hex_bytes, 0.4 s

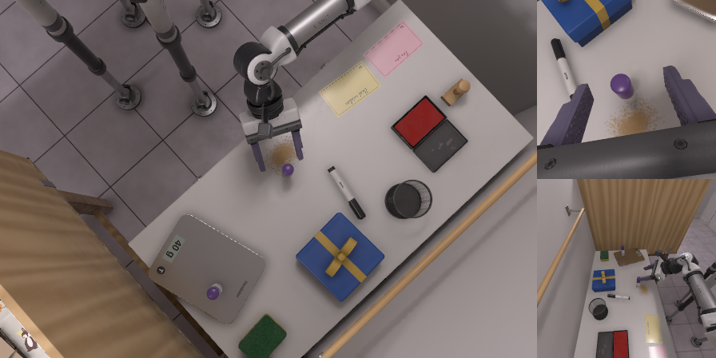R 27 1185 148, 22 69 -69, -96 0 -30, 70. Camera 1322, 0 100 9, 100 0 0

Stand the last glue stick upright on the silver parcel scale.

7AC7807B682B7FA7DB5DD
